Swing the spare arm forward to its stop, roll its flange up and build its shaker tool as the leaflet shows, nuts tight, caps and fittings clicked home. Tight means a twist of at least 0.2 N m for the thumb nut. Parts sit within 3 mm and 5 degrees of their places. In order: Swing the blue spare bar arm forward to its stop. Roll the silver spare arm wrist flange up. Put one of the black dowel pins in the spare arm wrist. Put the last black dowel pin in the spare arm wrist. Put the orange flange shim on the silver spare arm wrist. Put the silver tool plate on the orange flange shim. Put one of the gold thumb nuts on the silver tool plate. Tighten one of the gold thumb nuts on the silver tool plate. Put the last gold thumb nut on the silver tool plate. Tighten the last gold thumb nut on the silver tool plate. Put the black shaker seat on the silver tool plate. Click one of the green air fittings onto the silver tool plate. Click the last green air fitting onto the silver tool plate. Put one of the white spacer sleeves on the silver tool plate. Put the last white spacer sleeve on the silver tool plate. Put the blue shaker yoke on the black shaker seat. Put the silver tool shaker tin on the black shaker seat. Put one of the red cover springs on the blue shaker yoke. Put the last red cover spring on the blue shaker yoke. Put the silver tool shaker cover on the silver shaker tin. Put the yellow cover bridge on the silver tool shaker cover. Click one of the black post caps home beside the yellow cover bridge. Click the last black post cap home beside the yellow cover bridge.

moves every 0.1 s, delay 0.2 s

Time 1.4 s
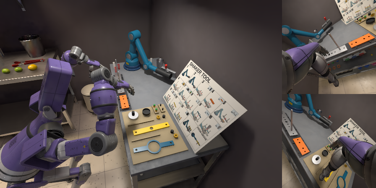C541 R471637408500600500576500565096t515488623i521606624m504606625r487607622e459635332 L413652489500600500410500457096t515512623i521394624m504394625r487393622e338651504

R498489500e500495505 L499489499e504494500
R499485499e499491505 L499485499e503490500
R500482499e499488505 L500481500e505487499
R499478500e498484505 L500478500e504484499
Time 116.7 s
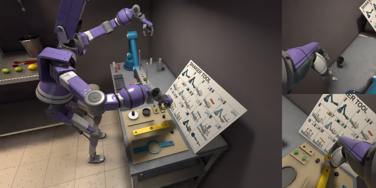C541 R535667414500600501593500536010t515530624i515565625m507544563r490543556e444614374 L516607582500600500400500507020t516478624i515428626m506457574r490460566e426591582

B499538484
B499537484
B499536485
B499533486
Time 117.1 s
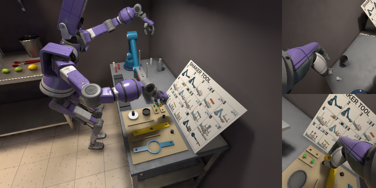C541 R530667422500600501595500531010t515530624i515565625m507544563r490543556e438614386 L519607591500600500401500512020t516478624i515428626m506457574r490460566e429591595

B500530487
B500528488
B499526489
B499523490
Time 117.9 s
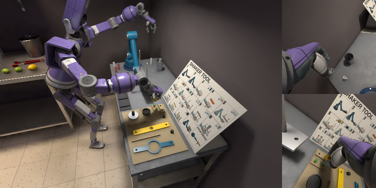C541 R524667434500600500597500525010t515530624i515565625m507544563r490543556e430614404 L524607603500600500402500519020t516478624i515428626m506457574r490460566e435591612

hold
B500501499
hold
hold
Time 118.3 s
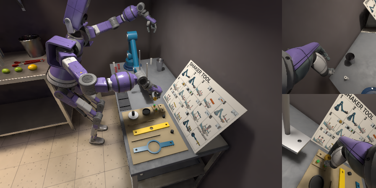C541 R523667435500600500597500524010t515530624i515565625m507544563r490543556e429614406 L525607604500600500402500519020t516478624i515428626m506457574r490460566e436591614

hold
R488491508
R475482516
R465475521
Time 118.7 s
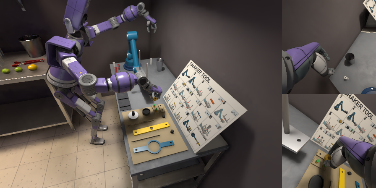C541 R521666436500600501597500524010t515530624i515565625m507544563r490543556e428614405 L525607604500600500402500519020t516478624i515428626m506457574r490460566e436592614

R462474523
R460473526
R461475528
R462480532
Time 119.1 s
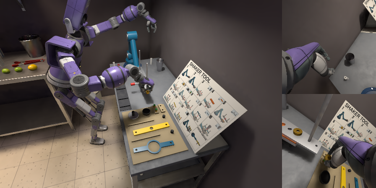C541 R506655446501600500597499524010t515530624i515565625m507544563r490543556e420610398 L525607604500600500402500519020t516478624i515428626m506457574r490460566e436591614

R465486538e501494500
R472491545e512497507
R482496548e523502516
R494498551e533505525
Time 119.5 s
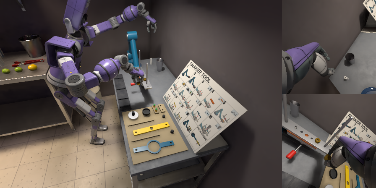C541 R492648462501600500597499524010t515530624i515565625m507544563r490543556e420608398 L525607604500600500402500519020t516478624i515428626m506457574r490460566e436591614

R505497553e539505533
R512497553e540505539
R516497552e538502543
R516498552e535499546
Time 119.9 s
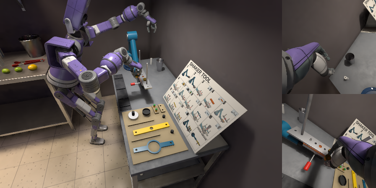C541 R492647484500600500597500524010t515530624i515565625m507544563r490543556e435610410 L525607604500600500402500519020t516478624i515428626m506457574r490460566e436592614

R515498550499500500500
R511504539
R507512525
R503509511
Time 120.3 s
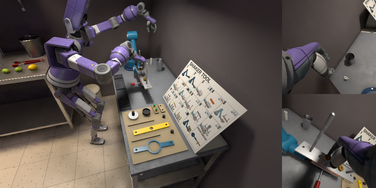C541 R499647504499600499597501524010t515530624i515565625m507544563r490543556e447610428 L525607604500600500402500519020t516478624i515428626m506457574r490460566e436591614

R501503503
hold
hold
R499502499
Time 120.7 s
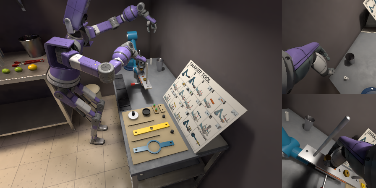C541 R500650507500600499597500524010t515530624i515565625m507544563r490543556e448612431 L525607604500600500402500519020t516478624i515428626m506457574r490460566e436592614

R499504499
R499506499
R500508500
R500509500
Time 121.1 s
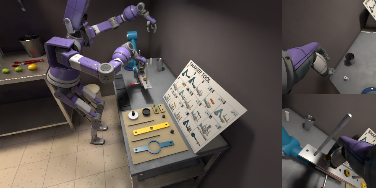C541 R499651507500600500597500524010t515530624i515565625m507544563r490543556e448612431 L525607604500600500402500519020t516478624i515428626m506457574r490460566e436592614

R500508500
R500505500
hold
hold
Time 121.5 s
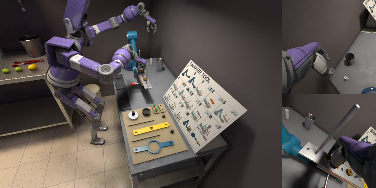C541 R499654507500600499597500524010t515530624i515565625m507544563r490543556e448614430 L525607604500600500402500519020t516478624i515428626m506457574r490460566e436592614

Rt501506498i501495499
Rt501500500i500499500
Rt500499500i500501500
Rt500498500i500502500
R500501500t500498500i500502500
Rt500498500i500503500
Rt500492500i500507500m500499504r500499504
Rt501493500i500506500m500499507r500499505
Rm500499507r500499505
